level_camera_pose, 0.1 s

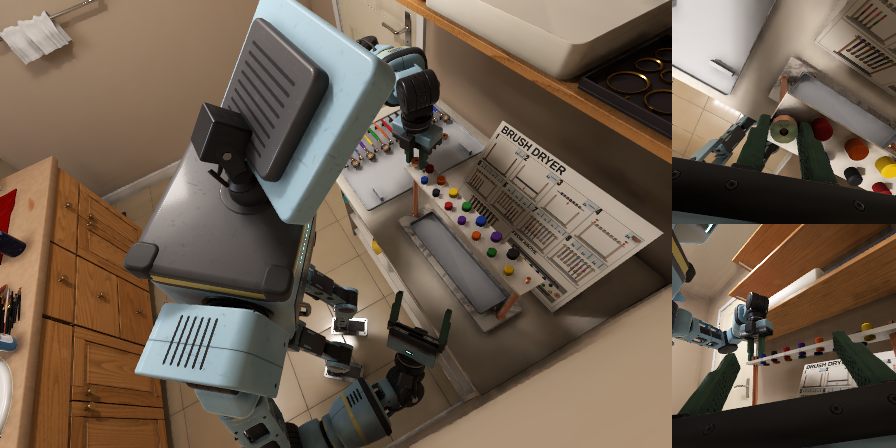R 50 710 227, 28 -68 68, 87 -13 -48, 99. L 84 635 585, 0 100 1, 70 1 -72, 30. Base. Camera 906, -17 82 54, 98 20 0
R513677307528432568587487452099 L521659396500600501570501428030 B500500500

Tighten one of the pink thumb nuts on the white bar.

R513678307 L521658396500600500571500430041
